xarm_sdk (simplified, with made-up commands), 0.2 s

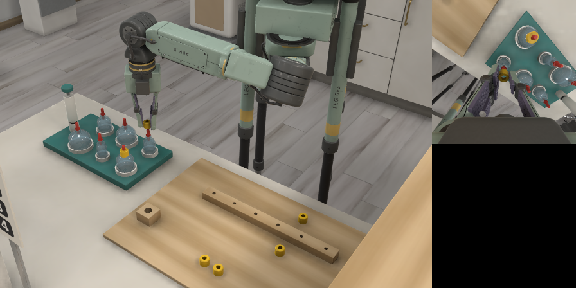R 510 -309 129, 0 0 -100, 34 -94 0, 19. Camera 1576 190 883, -78 -23 -58, -28 96 0
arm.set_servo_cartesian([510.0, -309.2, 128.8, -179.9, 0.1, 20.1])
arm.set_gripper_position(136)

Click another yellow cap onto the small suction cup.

arm.set_servo_cartesian([510.9, -308.9, 123.8, -179.9, 0.1, 20.1])
arm.set_gripper_position(4)
